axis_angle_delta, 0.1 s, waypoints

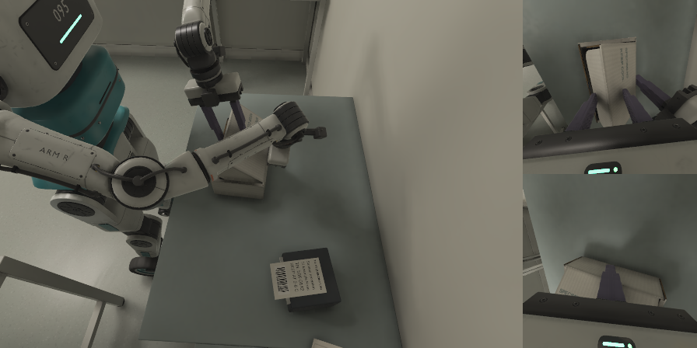R 560 -41 64, -10 35 -93, -11 -93 -34, 0. L 445 -26 138, 24 -16 -96, 96 -7 25, 61. Base. Camera 537 -519 703, -1 54 -84, 100 3 0

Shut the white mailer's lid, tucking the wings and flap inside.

right position: 0.1 0.0 0.0; rotation: -0.71 -0.70 0.04 0.4
left position: 0.2 0.1 -1.5; rotation: 0.01 -0.43 0.90 0.9; gripper: 6.0
base: -0.1 0.0 0.0
